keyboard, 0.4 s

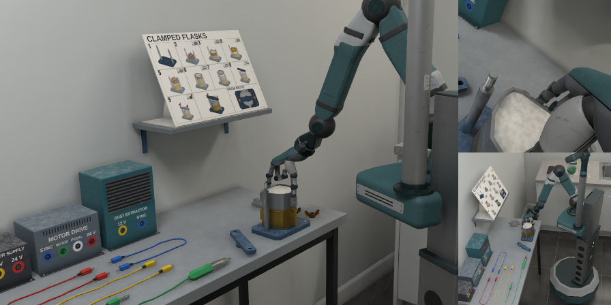R 137 488 1523, -12 99 -11, -73 -1 68, 56, tips 15 -1 125, 15 95 126, 6 45 63. Base. Camera 615, -1 23 97, 100 4 0

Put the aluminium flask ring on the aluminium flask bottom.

> d1 f2 z3 thumb -2 -41 3 index -2 40 2
